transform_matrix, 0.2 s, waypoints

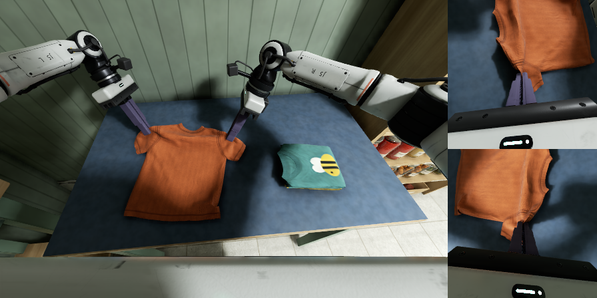R 508 -23 43, -19 39 -90, 97 -9 -24, 3. L 534 259 44, -26 -34 -90, -96 9 25, 3. Base. Head 0 54. Camera 143 0 481, 58 0 -81, 0 -100 0
right matrix: 0.174 0.966 -0.190 0.508 0.918 -0.089 0.386 -0.023 0.356 -0.242 -0.903 0.043; gripper: 0.003
left matrix: 0.008 -0.965 -0.263 0.534 -0.935 0.086 -0.345 0.259 0.355 0.248 -0.901 0.044; gripper: 0.003
base: 0.000 0.000 0.000
head: -0.002 0.950

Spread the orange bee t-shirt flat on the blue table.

right matrix: 0.175 0.967 -0.188 0.519 0.918 -0.091 0.386 -0.024 0.356 -0.240 -0.903 0.034; gripper: 0.000
left matrix: 0.008 -0.965 -0.262 0.545 -0.932 0.088 -0.351 0.258 0.362 0.247 -0.899 0.034; gripper: 0.000
